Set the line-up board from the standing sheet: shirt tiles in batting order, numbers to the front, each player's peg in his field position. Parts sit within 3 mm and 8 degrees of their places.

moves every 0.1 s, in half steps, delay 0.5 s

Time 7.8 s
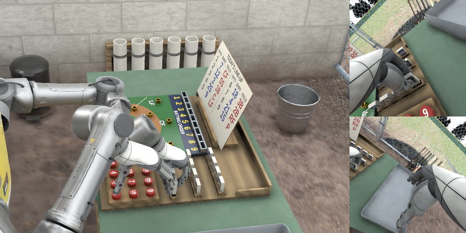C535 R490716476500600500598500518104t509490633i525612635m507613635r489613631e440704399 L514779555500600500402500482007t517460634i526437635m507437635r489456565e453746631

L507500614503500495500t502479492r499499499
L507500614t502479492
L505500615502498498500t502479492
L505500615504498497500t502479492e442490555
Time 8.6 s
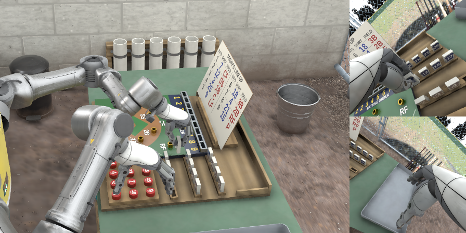C535 R490716476500600500598500518104t509490633i525612635m507613635r489613631e439704399 L516770596504600502402504483007t517460634i526437635m507437635r489454560e433742660

L505498615501500496500t502480492
L505498615503498495500t502480493e454486527
L507500612503498495500t502480493
L507498612503500495500t502480493
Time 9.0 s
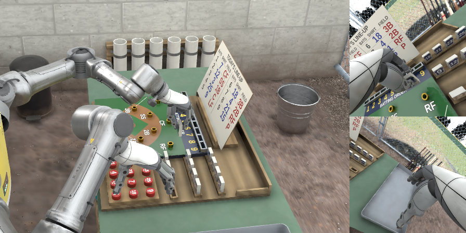C535 R490716476500600500598500518104t509490633i525612635m507613635r489613631e439704398 L518770621507600505402507482007t517460634i526437635m507437635r488454560e420740670

L505498613t502480492
L505498613503500495500t502480492
L505500611t502480492
L504500609503498495500t502480492
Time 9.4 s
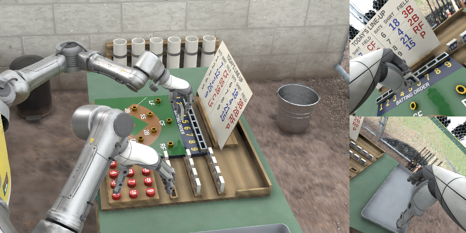C535 R490716476500600500598500518104t509490633i525612635m507613635r489613631e440705399 L520770645509599507402510482007t517460634i526437635m507437635r488454560e409738676

L505498602503498495500t502480493e496496501
L505500588503500495500t502480493e504492499
L503504574503500495500t502480493e504500497
L502514554503500495500t502480492
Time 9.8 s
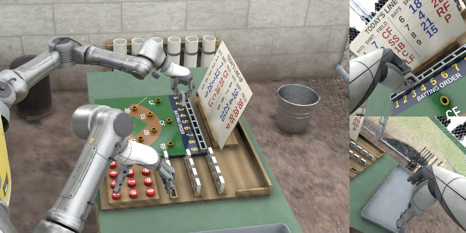C535 R490716476500600500598500518104t509490633i525612635m507613635r489613631e440705399 L521771669511599508402512483007t517460634i526437635m507437635r488454560e404736679

L501520536504500497500t502480492
L498522516504500497500t502480492
L499514504t501480493
Lt501480493
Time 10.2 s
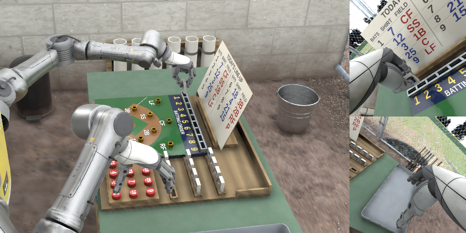C535 R490716476500600500598500518104t509490633i525612635m507613635r489613631e440704399 L523771690514599509403515483007t517460634i526437635m507437635r488454560e403735679

L498500498t501480493
Lt501480492
Lt501480492
L498496498t501480492
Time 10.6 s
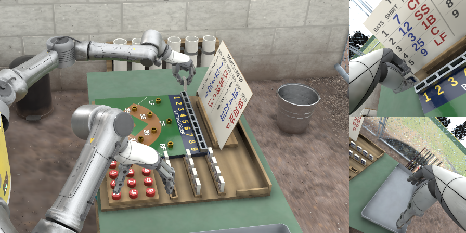C535 R490716476500600500598500518104t509490633i525612635m507613635r489613631e440704399 L523776697515598511403517483007t517460634i526437635m507437635r488454560e403738679

Lt501480492
L497496496t501480493
Lt501480493
L497496496t501480493
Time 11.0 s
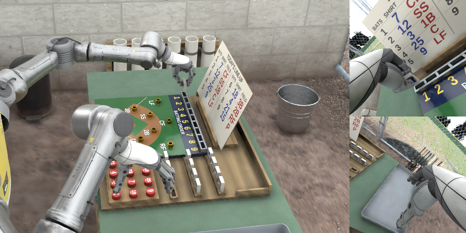C535 R490716476500600500598500518104t509490633i525612635m507613635r489613631e440704399 L523776697516598511403517483007t517460634i526437635m507437635r488454560e403738679

Lt501480492
Lt501480492
Lt501480492
L498506498500502498500t501480493
L496522499501504494500t501480493
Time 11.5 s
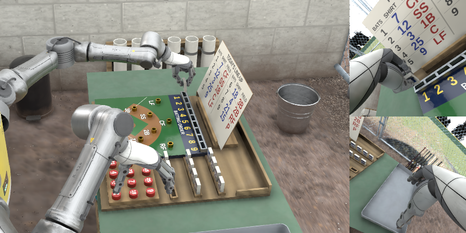C535 R490716476500600500598500518104t509490633i525612635m507613635r489613631e440704399 L523776697516598511403517483007t517460634i526437635m507437635r488454560e403738679

L493526497501504492500t501480493
L493516495t501480492
L495506495t501480492
L497502492498500502500t501480492
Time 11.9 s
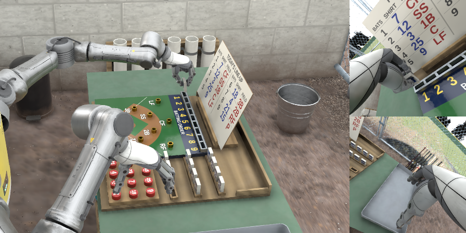C535 R490716476500600500598500518104t509490633i525612635m507613635r489613631e440704399 L523776697516598511403518484007t517460634i526437635m507437635r488454560e402738680

L499504496493500509500t501480493
L507504505487500518500t501480493
L509510507485500520500t501480493
L509516505487500518500t501480492
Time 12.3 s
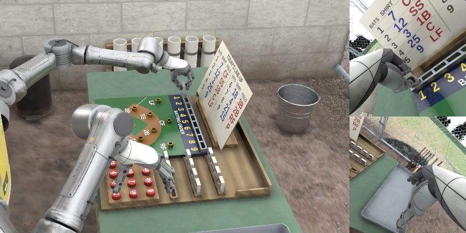C535 R490716477500600500598500518104t509490633i525612635m507613635r489613631e440704399 L523780696520597511403522485007t517460634i526437635m507437635r488454560e400741680

L505514503492500511500t501480492
Lt501480492
Lt501480492
Lt501480492
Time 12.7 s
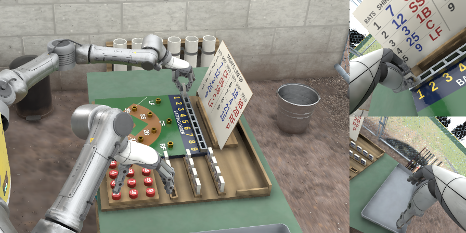C535 R490716476500600500598500518104t509490633i525612635m507613635r489613631e440704399 L524783697510599503402510484007t517460634i526437635m507437635r488454560e407739678

Lt501480493
Lt500490497i499506498m500505498
L498502498t500500501i500501500m500501500
Lt500501500i500499500m500499500
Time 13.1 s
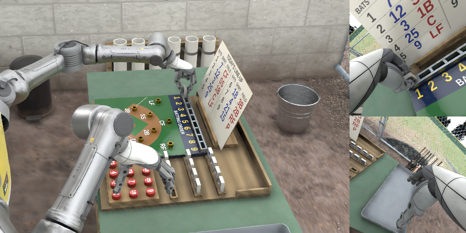C535 R490716476500600500598500518104t509490633i525612635m507613635r489613631e439704399 L524784697504600499401504484007t517460634i526437635m507437635r488454560e411739676

Li500499500
L498498500t500500499i500499500m500499500
Li500499500m500499500
Lt499504500i500495500m500495500r500500501
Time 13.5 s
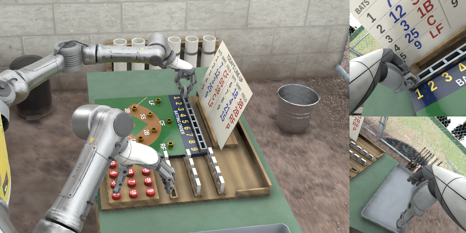C535 R490716476500600500598500518104t509490633i525612635m507613635r489613631e440704399 L524784697505600500401504484008t517461635i526437636m507437635r488454560e411740676

Lt499507500i500494500m500494500r500502505
Lt499505500i500496500r500501506
L498494498i500499500m500499500r501501506
L498484498r501501505
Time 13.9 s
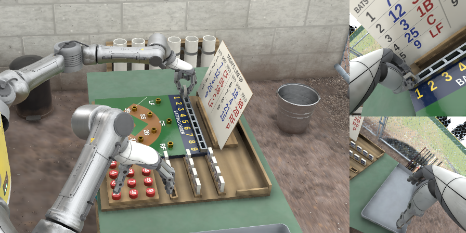C535 R490716476500600500598500518104t509490633i525612635m507613635r489613631e440704399 L524785697504600500401504484011t516463634i526435636m507435635r488454560e411740676

L497468496r500501504
L497448494r500501503
L499440480500500502500
L500454443
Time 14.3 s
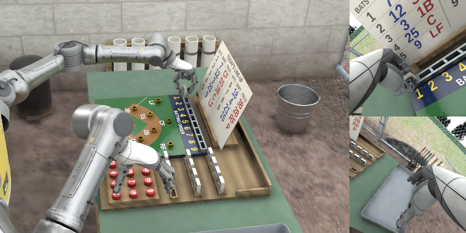C535 R490716476500600500598500518104t509490633i525612635m507613635r489613631e440704399 L524784697504600500401504484022t515468634i526430636m507430635r489455567e410740676

L501476411e496492501
L502492394e502496500
L504500390
L502502393498500502500
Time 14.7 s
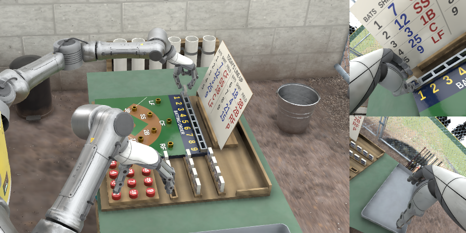C535 R490716476500600500598500518104t509490633i525612635m507613635r489613631e440704399 L524776695504600499401504484022t515468634i526430636m507430635r489457571e411736676

L502502393
L502502393
L502502394
L502502393500500502500
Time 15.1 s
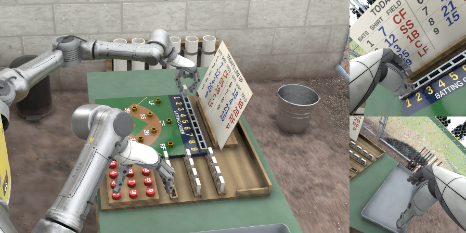C535 R490716476500600500598500518104t509490633i525612635m507613635r489613631e440704399 L525773675504600500401504484022t515468634i526430636m507430635r489457571e410735676

L502502393e542508473
L502502394e544506471
L502500394e544508469
L500502395498498502500
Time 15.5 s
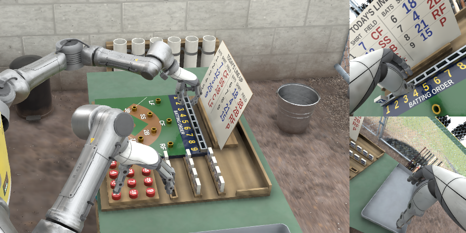C535 R490716476500600500598500518104t509490633i525612635m507613635r489613631e440704399 L526774652503600500401503484022t515468634i526430636m507430635r489457571e414737674

L502500394
L502502393
L502502394
L501502399
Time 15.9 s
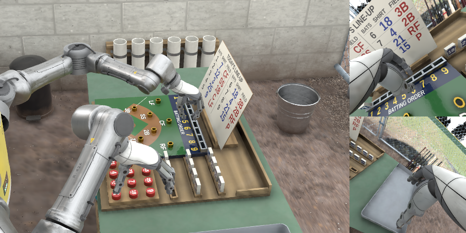C535 R490716476500600500598500518104t509490633i525612635m507613635r489613631e440704399 L527775630502600500401502483022t515468634i526430636m507430635r489457571e423739668

L502502405e549500448
L502502417500500502500e541502451
L500502431e538502454
L498506446
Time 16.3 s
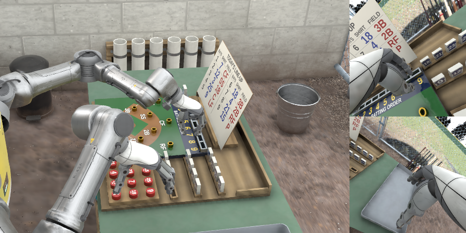C535 R490716476500600500598500518104t509490633i525612635m507613635r489613631e440704399 L528775607501600500402501482022t515468634i526430636m507430635r489457571e434741659

L498506462
L499506478
L499506490
hold
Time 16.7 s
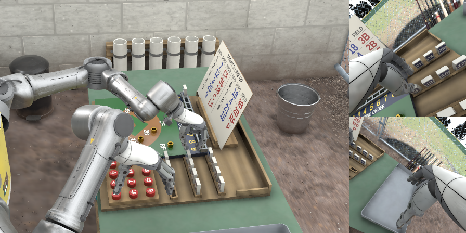C535 R490716476500600500598500518104t509490633i525612635m507613635r489613631e440704399 L529776589500600500402500482022t515468634i526430636m507430635r489457571e443742649

hold
hold
hold
hold
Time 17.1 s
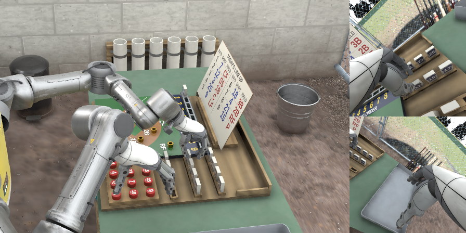C535 R490716476500600500598500518104t509490633i525612635m507613635r489613631e440704399 L529778583500600500402500482022t515468634i526430636m507430635r489457571e445743645

L497500505
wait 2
L498504502
L498526502
L498548502t500498500i500503500m500501500
L496548503t501494500i500506500m500504500
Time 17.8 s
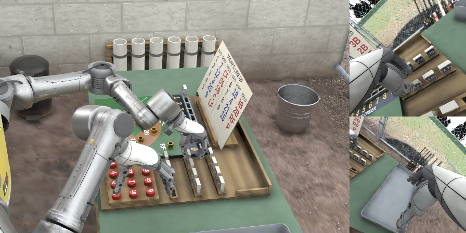C535 R490716476500600500598500518104t509490633i525612635m507613635r489613631e439704399 L529778583500600500402500482022t515468634i526430636m507430635r489457571e445743646

L496532503i500506500m500504500
L496516503500500500500t501495500i500506500m500505500
Lt501495500i500506500m500505500
L498500500t500500499i500502499m500505500
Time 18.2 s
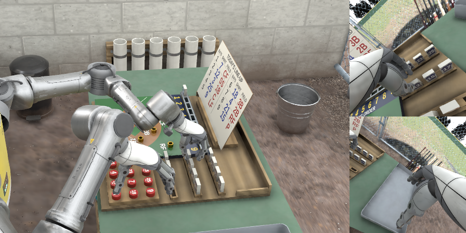C535 R490716476500600500598500518104t509490633i525612635m507613635r489613631e439704399 L529782583500600500402500482022t515468634i526430636m507430635r489457571e445747646

Lt500500499m500505500
Lt501490497i499506498m500502498r500500499
Lt502481495i498509498m500504497r500500497
L498494502t503475491i497512496m499507495
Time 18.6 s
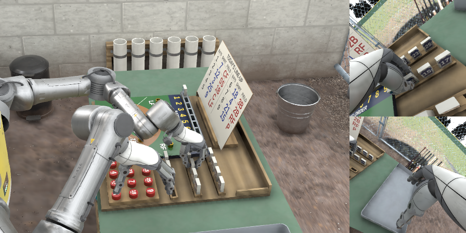C535 R490716476500600500598500518104t509490633i525612635m507613635r489613631e439704399 L529788583500600500402500482010t516463635i526437636m507435635r489457571e444749646

L498480502t502477492m499509496r500500497
L498464502t502478492i497513495r500500497
L497440505t502478492r500500497
L496424513t502478492r500500497e503456506
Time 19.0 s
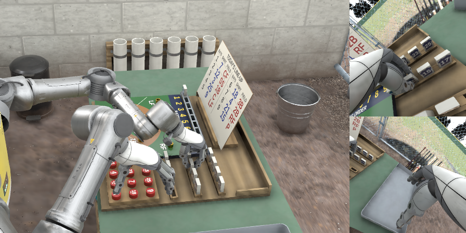C535 R490716476500600500598500518104t509490633i525612635m507613635r489613631e440704399 L529788583500600500402500482008t516463634i526439636m507438635r489457571e444750646

L496426543502500498500t502478492r500499497e491452522
L495444576t502478492r500499497
L495470600502500498500t502478492i498513495
L494492610503500495500t502478492r500499498
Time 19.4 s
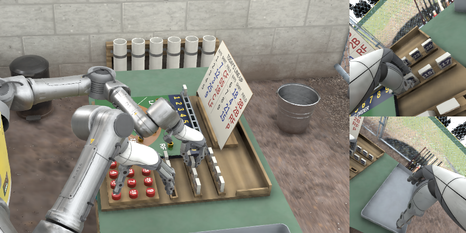C535 R491716476500600500598500518104t509490633i525612635m507613635r489613631e440704399 L529783583500600500402500482007t517461634i525438636m506438635r489457566e445746646

L495500612503500495500t502478492
L493500612503500495500t501478492r500499499
L493498612503500495500t501478492r500498499e448494546
L493500612503500495500t501478492e450490542
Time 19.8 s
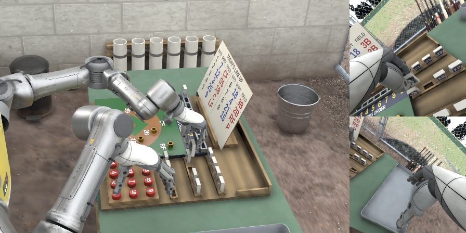C535 R490716476500600500598500518104t509490633i525612635m507613635r489613631e440704399 L528770594501600501402501482007t517461634i525438636m506438635r489456562e439739654

L494500610503498495500t501478492e453492535
L495498612503498495500t501478492e456496531
L495500612503500495500t501478492e454494529
L494500610503500495500t501478492
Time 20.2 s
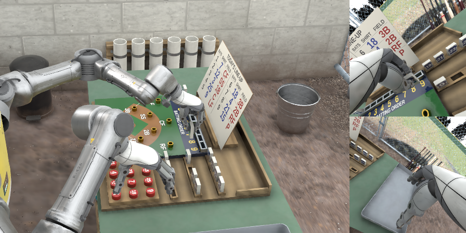C535 R490716476500600500598500518104t509490633i525612635m507613635r489613631e439704398 L528770618505600503402505482007t517461634i526439636m506438635r489455561e427738665

L494498610503500495500t501478492
L492498610503500495500t501478492
L494498608503500495500t501478492
L495500602503500495500t501478492
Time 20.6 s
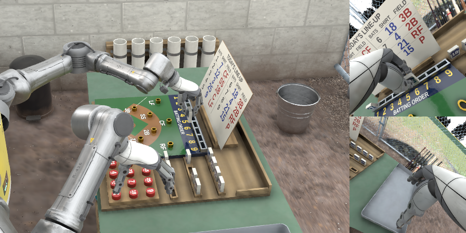C535 R490716476500600500598500518104t509490633i525612635m507613635r489613631e439704398 L527770642507600506402508482007t517461634i526439636m506438635r489453560e416736673

L495502588505500493500t501478492
L495506574t501478492
L496514551503498495500t501478492
L497520533503498495500t501478492
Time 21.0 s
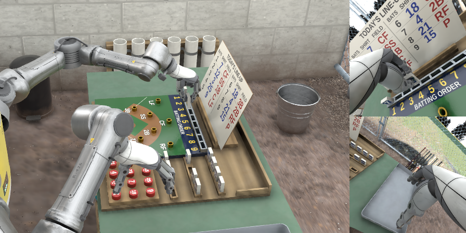C535 R490716476500600500598500518104t509490633i525612635m507613635r489613631e439704398 L526771666510599508402511483007t517461634i526439636m506438635r489453560e409735677

L496522517t501478492
L497514505502500498500t501478492
L498506498t501479492e504498499
Lt500479492e502496498
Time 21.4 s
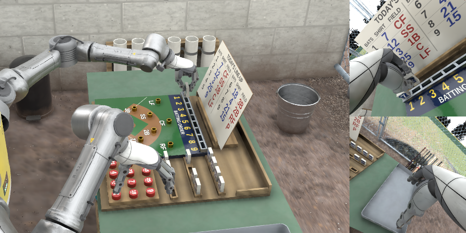C535 R490716476500600500598500518104t509490633i525612635m507613635r489613631e439704398 L526772684513599510403515483007t517461634i526439636m506438635r489453560e405736678

Lt500478492
Lt500478492
Lt500479492
Lt500479492
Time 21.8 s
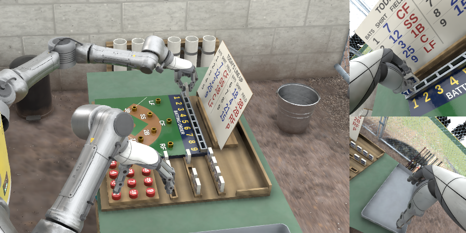C535 R490716476500600500598500518104t509490633i525612635m507613635r489613631e440704399 L526776687515598511403517483007t517461634i526439636m506438635r489453560e404737679

Lt500479492
L499496496t500479492
Lt500479492
Lt500479492
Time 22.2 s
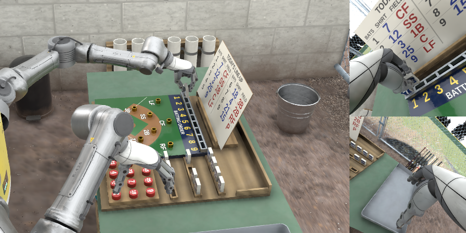C535 R490716476500600500598500518104t509490633i525612635m507613635r489613631e439703398 L526776687515598511403517483007t517461634i526439636m506438635r489453560e404737679

Lt500479492
Lt500479492
L496506499500500498500t500479492
L494520499497500492500t500479492
L494524501495502493500t500479492
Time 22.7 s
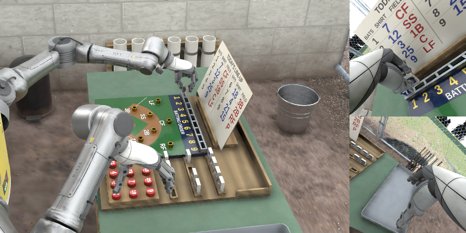C535 R490716476500600500598500518104t509490633i525612635m507613635r489613631e439703398 L526776686515598511403517483007t517461634i526439636m506438635r489453560e404737679

L496516499t500479492
L495506495t500479492
L495502493498500502500t500479492
L500502498493498509500t500479492
L507506503486498516500t500479492
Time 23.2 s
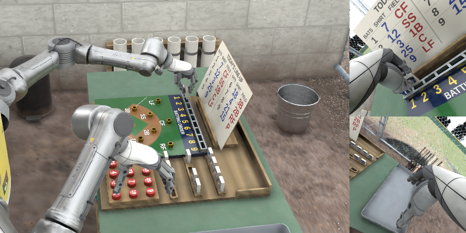C535 R490716476500600500598500518104t509490633i525612635m507613635r489613631e439703398 L525779686518598510403520483007t517461634i526439636m506438635r489453560e402739679

L509510507485500520500t499479492
L507516505489502518500t499479492
L505514503494500511500t499479492
L500506502497500505500t499479492
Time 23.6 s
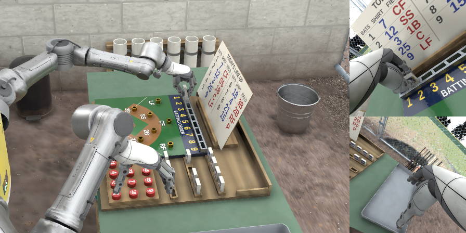C535 R490716476500600500598500518104t509490633i525612635m507613635r489613631e439703398 L525781686517598508403519483007t517461634i526439636m506438635r489453560e403739679

Lt499478492
Lt499478492
Lt499479492
Lt499489497i499506498m500504498
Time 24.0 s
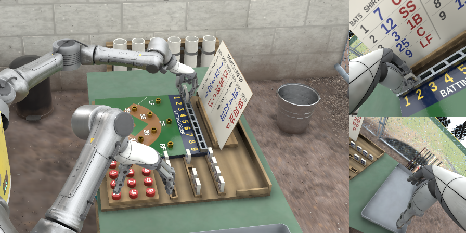C535 R491716476500600500598500518104t509490633i525612635m507613635r489613631e439703398 L526784687505600498402504482007t517461634i526439636m506438635r489453560e411739676

L498502498t500499500i500500501m500501500
Lt500501500i500499500m500499500
hold
L498500500t500500499i500499499m500499499
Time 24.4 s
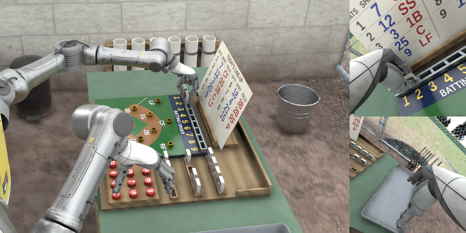C535 R490716476500600500598500518104t509490633i525612635m507613635r489613631e439703398 L527785687504600497402503482006t517461634i526439636m506438635r489453560e411739675

Lt500501500m500499500
Lt499504500i500495500m500495500
Lt499507500i499493500m500493501r500502505
Lt499504500m500495501
L498494498m500499500r500501506
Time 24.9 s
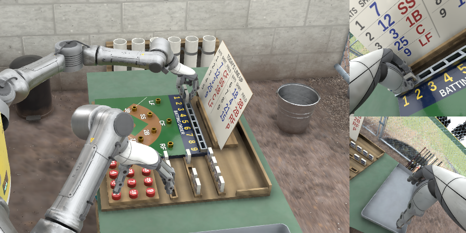C535 R490716476500600500598500518104t509490633i525612635m507613635r489613631e439703398 L527785687504600497402503482011t516463635i526437636m507436635r489453560e411739675

L498482498i500500499r500501506
L497466496i500501500r500501505
L497446492r500501503
L494440477r500501502
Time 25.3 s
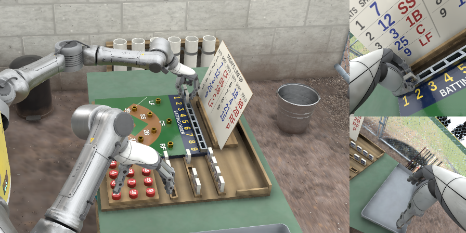C535 R490716476500600500598500518104t509490633i525612635m507613635r489613631e439703398 L527785687504600497402503482023t515469635i526430636m507430636r489455564e411739675

L489454439500500502500
L482476408e493488505
L480494392e495494505
L479502388
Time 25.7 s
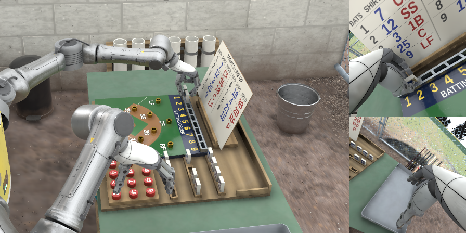C535 R490716476500600500598500518104t509490633i525612635m507613635r489613631e439703398 L526779686504600497402503482022t515469635i525430636m507431635r489456570e411736676

L481502388500500502500
L481504388
L479504388
L479504388
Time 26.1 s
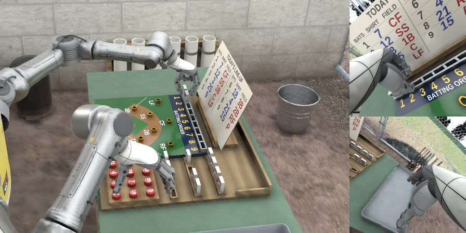C535 R490716476500600500598500518104t509490633i525612635m507613635r489613631e440704399 L524773669503600498402503482022t515469635i525431636m507431635r489457571e409733677

L479502388500502502500
L481502388e543506475
L481502388
L481502390500500502500
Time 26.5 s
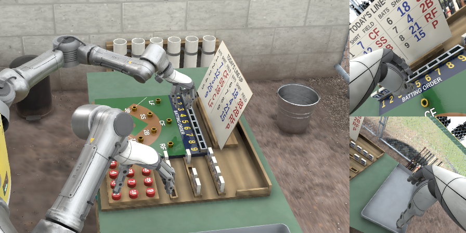C535 R490716476500600500598500518104t509490633i525612635m507613635r489613631e440704399 L520774646503600499402502481022t515469635i525431636m507431635r489457571e411735676

L479502390
L480502392
L480504394
L483502401e555504451
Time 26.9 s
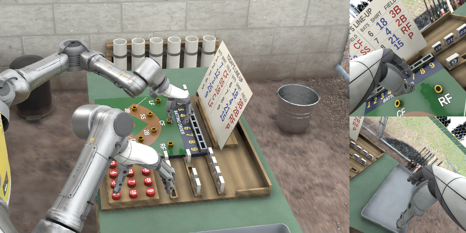C535 R490716476500600500598500518104t509490633i525612635m507613635r489613631e440704399 L516775622502600499402502482022t515469635i525431636m507431635r489457571e418737672

L483502414500500502500e551502452
L485502427e542504457
L487504443
L492506459500502502500
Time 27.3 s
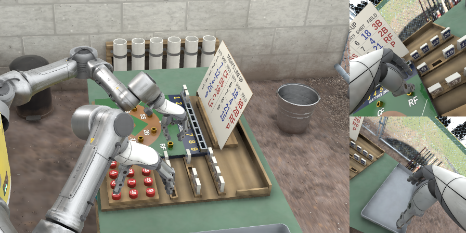C535 R490716476500600500598500518104t509490633i525612635m507613635r489613631e440704399 L512776599502600500402501482022t515469635i525431636m507431635r489457571e429740663

L494510477
L497506490
L496504499
hold
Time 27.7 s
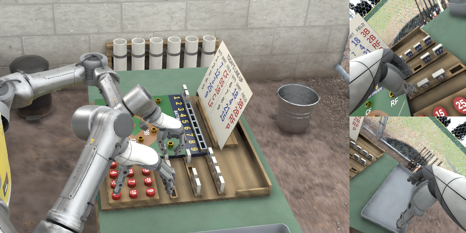C535 R491716476500600500598500518104t509490633i525612635m507613635r489613631e440704399 L510776583501600500402501481022t515469635i525431636m507431635r489457571e438741654

hold
hold
hold
hold
